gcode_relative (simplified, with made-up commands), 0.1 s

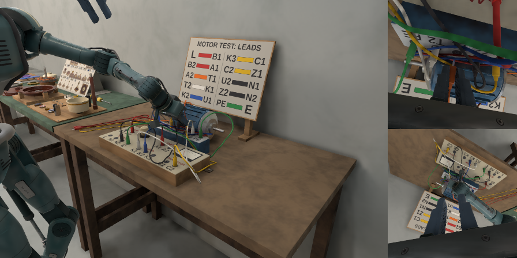R 426 -194 469, 35 34 -87, -93 19 -31, 20. L 625 91 108, 53 46 -71, -66 75 -1, 11. Base. Camera 556 -858 456, 11 92 -37, 99 -11 0

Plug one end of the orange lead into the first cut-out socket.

T2 G91 G1 X0.0 Y0.0 Z0.0 A0.0 B0.0 C0.0 S0.0
